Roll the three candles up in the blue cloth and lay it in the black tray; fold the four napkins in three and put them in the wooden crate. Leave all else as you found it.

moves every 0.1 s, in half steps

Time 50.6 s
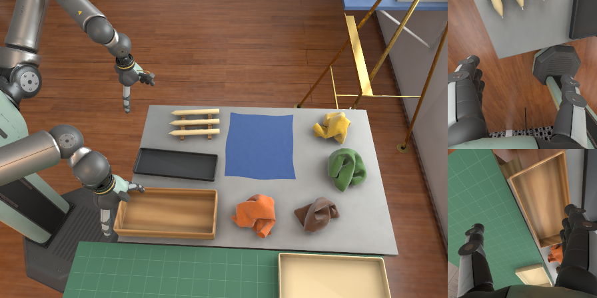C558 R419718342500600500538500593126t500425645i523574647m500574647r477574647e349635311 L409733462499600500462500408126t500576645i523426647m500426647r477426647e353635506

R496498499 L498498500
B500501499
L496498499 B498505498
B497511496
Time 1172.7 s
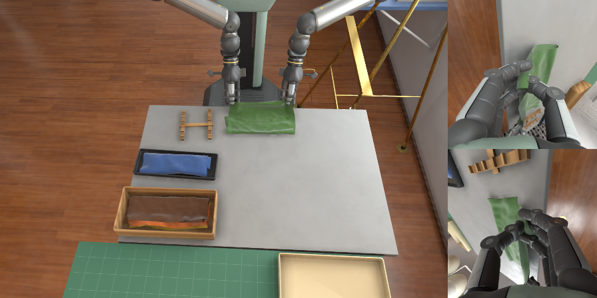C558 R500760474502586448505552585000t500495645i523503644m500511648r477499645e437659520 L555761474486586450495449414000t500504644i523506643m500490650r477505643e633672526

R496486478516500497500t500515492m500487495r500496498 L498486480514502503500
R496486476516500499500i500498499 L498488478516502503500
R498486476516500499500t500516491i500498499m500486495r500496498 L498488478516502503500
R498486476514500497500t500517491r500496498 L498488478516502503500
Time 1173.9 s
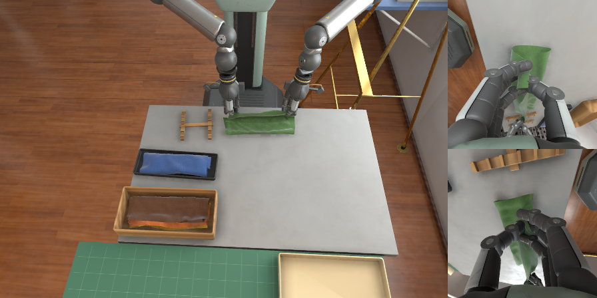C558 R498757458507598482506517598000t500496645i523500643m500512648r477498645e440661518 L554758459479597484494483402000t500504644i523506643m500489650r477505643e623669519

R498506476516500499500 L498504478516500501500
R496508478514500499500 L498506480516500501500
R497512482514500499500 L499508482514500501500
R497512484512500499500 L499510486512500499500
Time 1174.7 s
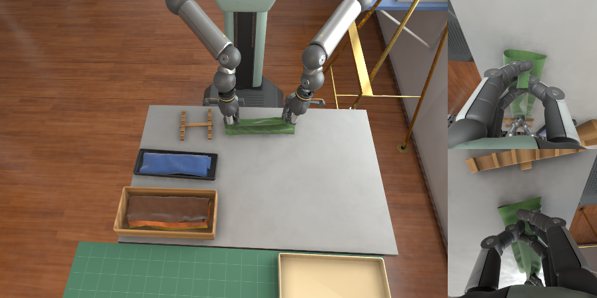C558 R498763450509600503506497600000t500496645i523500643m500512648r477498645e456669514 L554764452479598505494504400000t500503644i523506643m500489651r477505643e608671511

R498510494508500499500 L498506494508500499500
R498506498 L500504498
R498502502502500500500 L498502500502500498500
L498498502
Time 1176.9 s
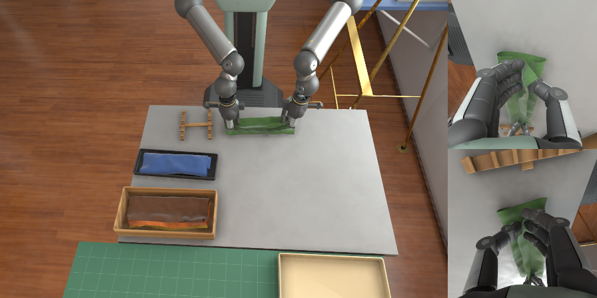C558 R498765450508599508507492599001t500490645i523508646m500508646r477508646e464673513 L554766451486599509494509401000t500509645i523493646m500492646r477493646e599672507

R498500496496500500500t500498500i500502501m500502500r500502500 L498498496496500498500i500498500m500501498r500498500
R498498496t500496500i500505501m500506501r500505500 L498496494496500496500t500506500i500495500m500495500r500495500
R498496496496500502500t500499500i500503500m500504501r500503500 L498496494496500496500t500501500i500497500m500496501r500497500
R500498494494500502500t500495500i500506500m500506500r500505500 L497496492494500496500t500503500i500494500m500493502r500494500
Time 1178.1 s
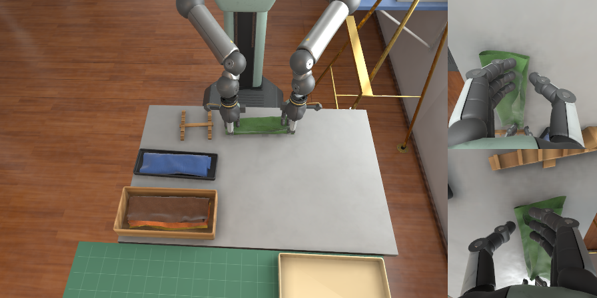C558 R498765443504600497506503600023t500479645i523519647m500519646r477519646e465673514 L553765445492600499494498400022t500521645i523481647m500481646r477481647e596670507

R498498496496500500500t500498500i500502500m500501500r500502500 L500496496494500498500t500501500i500499500m500499500r500498500
R498498498496500500500t500496500i500504500m500504500r500504500 L500496496496500498500t500504500i500495500m500496500r500495500
R498498498496500500500t500493500i500506500m500506500r500506500 Lt500507500i500493500m500493500r500493500
R498498500t500490500i500509500m500510500r500510500 L498498500498500498500t500510500i500490500m500490500r500490500
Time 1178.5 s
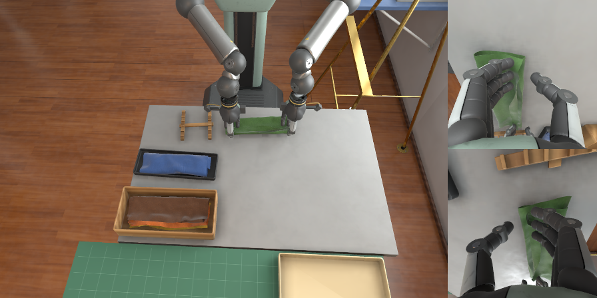C558 R498765442503600494506505600031t500475645i523524647m500524646r477524646e465673514 L553765443493600496494495400030t500524645i523477647m500477647r477477647e597670507

Rt500489500i500511500m500511500r500511500 Lt500512500i500489500m500489500r500489500
Lm500492500
hold
hold
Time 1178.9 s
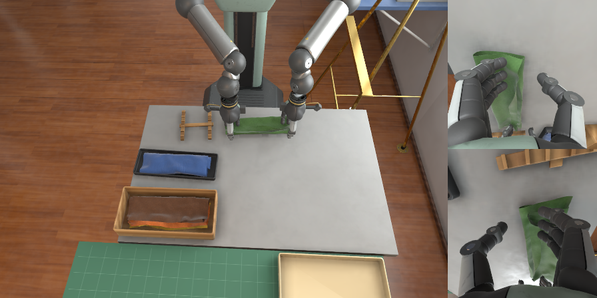C558 R498765442503600494506506600052t500465645i523534647m500534646r477534646e465673514 L553765443493600495494495400051t500535645i523466647m500466647r477466647e597670507

hold
R496498506498502502500i500499500m500499500 L498498502
R493498509496502504500t500502500i500498500m500498500r500498500 L498498502496500498500
R489498511494500506500t500503500m500499500r500499500 L496500502494500496500
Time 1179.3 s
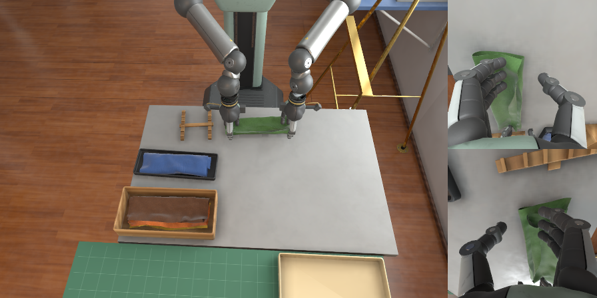C558 R497765442501600493507507599051t500465645i523533647m500533647r477534646e463672514 L553765443494600493494493400052t500536645i523466647m500466647r477466647e597670507

R487498513495500508500t500507499i500497500m500497500r500497500 L494498502492500497500
R487500515493502509500t500502500 L494498502492500497500
R487500515493502509500t500503500 L496500502492500497500
R487500515493500509500t500508498i500495499m500495499r500495499 L494500502492500497500
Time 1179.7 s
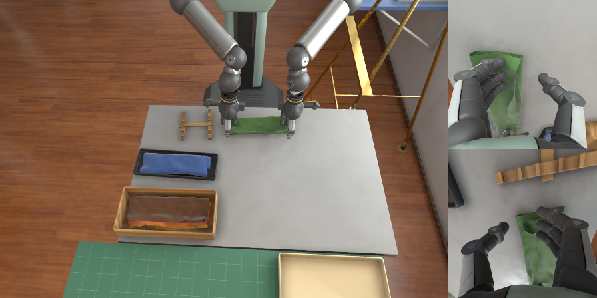C558 R494765445494599487507513599045t500469645i523531647m500531647r477531646e460669514 L552765443497599487494487401052t500536645i523466647m500466647r477466647e598670508

R487498513493500509500t500501500i500497500m500497500r500497500 L494500500492500497500
R489498511494500506500t500503500i500498500 L496498500492500497500
R493500509496500504500t500498501
L498498502498500498500
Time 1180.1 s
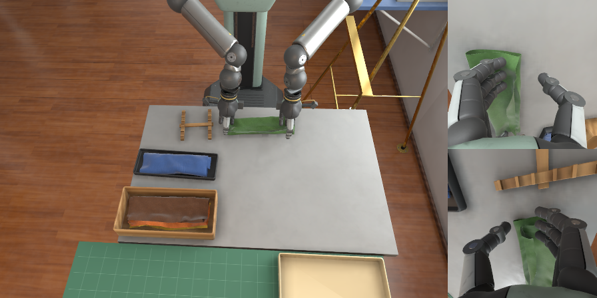C558 R492765446490598484506517598039t500472645i523528647m500528646r477529646e458667514 L552765443498599483494483402052t500536645i523466647m500466647r477466647e599669508

L500500502
R498498502
Rt500499500
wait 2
L498500502
L498502502
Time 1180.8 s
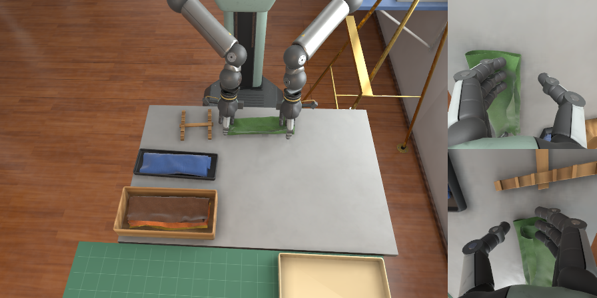C558 R492765446490598484506517598041t500470645i523528647m500528646r477529646e458667514 L552765442499599483493483402052t500536645i523466647m500466647r477466647e599669508

L498502502
L500502502
hold
L500502504
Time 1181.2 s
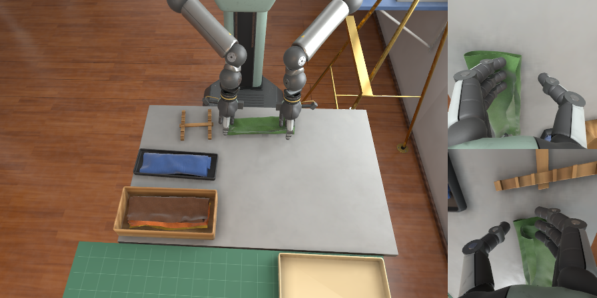C558 R492765446490598484506517598041t500470645i523528647m500528646r477529646e458667514 L552766442499599483493483402052t500536645i523466647m500466647r477466647e599670508

hold
L498502502
hold
L498500502
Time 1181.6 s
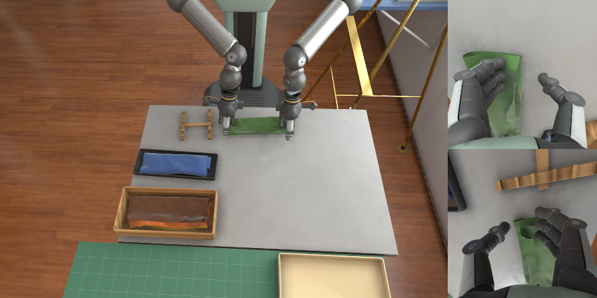C558 R492765446490598484506517598041t500470645i523528647m500528646r477529646e458667514 L552767443499599483493483402052t500536645i523466647m500466647r477466647e599670508

hold
hold
R500498500
R500498498 L500500502
R502498496498500500500
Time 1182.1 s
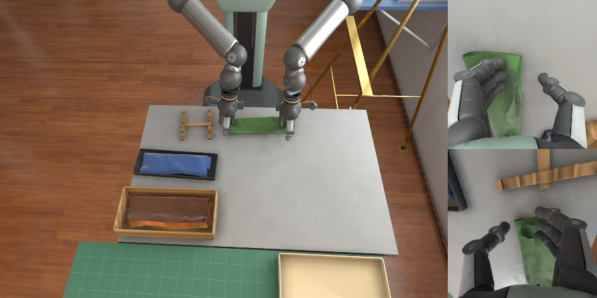C558 R492765446490598484506517598041t500470645i523528647m500528646r477529646e458668514 L552767443499599483493483402052t500536645i523466647m500466647r477466647e599670508

R502498494 L500500502
R501498492 L498500502
R503498492
R503498492 L498500502
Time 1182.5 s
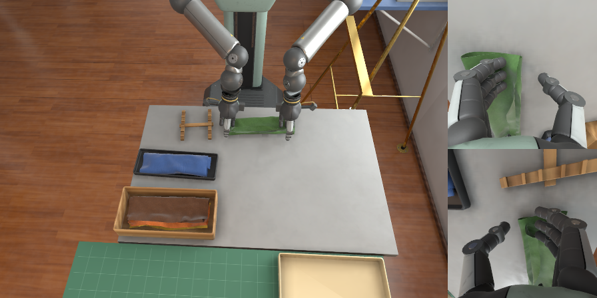C558 R493765444490598483506518598041t500470645i523528647m500528646r477529646e460668514 L552768442499599483493483402052t500536645i523466647m500466647r477466647e599671508

R503498492
R503498490 L500500504
R503498492
R506498494 L498500502
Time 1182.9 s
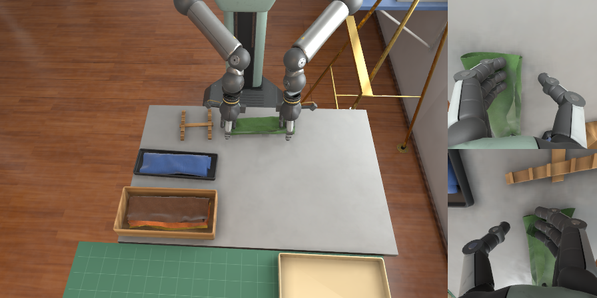C558 R494765441490598483506517598041t500470645i523528647m500528646r477529646e464670514 L552768443499599483493483402052t500536645i523466647m500466647r477466647e599671508

R507498493 L498502502r500499500
R507498493 Li500499500
R508498495 Lm500499500
R510498495
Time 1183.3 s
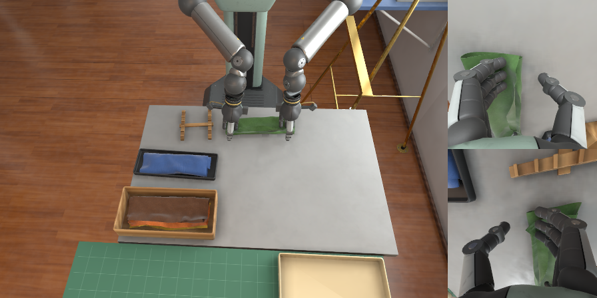C558 R496765439490598483506517598041t500470645i523528647m500528646r477529646e467672514 L552768443499599483493483402052t500536645i523466646m500466646r477466646e598671508

R508498495e522524498
R508498495
R506500496 Lr500498500
R504498498
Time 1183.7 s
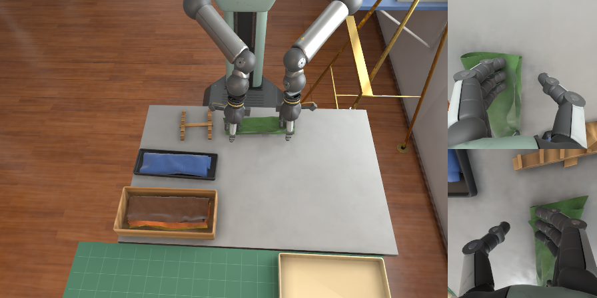C558 R498765438490598483506517598041t500470645i523528647m500528646r477529646e471675514 L552768443499599483493483402052t500536645i523466646m500466646r477466646e598671508

R502498500
R500498502
Lm500498501
Li500498501r500498501
hold
Li500498500m500498500
R498498504
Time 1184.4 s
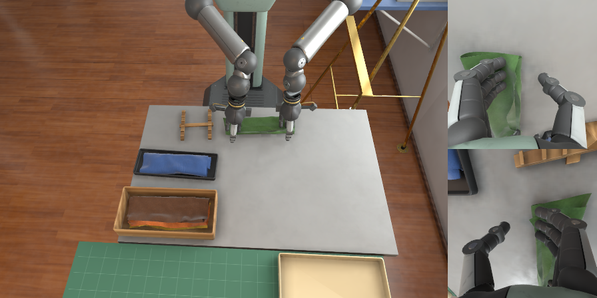C558 R499765437490598483506518598041t500470645i523528647m500528646r477529646e472675514 L552768442499599483493483402053t500536645i523465647m500466647r477465647e598671508

R498496506498500500500
R499494508498500498500 Li500499500r500499500
R501490512496500496500 L498500504
R503488516496500494500
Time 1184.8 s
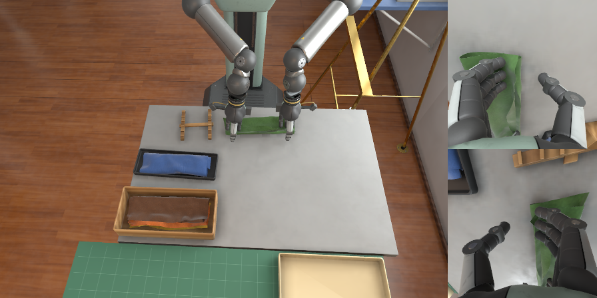C558 R499764438491598481507519598041t500470645i523528647m500528646r477529646e469673514 L552768443499599483493483402053t500536645i523465646m500465647r477466647e598671508

R512488521492498495500
R520490524490498495500
R526494526487498493500 L500502502m500499500
R530496528485498493500
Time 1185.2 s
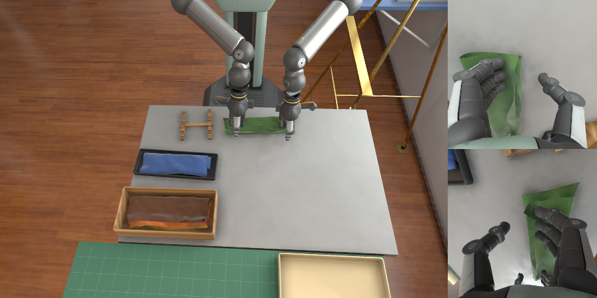C558 R504762442495596474506526596041t500470645i523528647m500528646r477529646e460669514 L552768443499599483493483402053t500536645i523465646m500465647r477465647e598671508

R534498529483496493500 L500500502i500500501
R534498527483498493500
R528502522488498495500 L500502502
R523506516494498496500
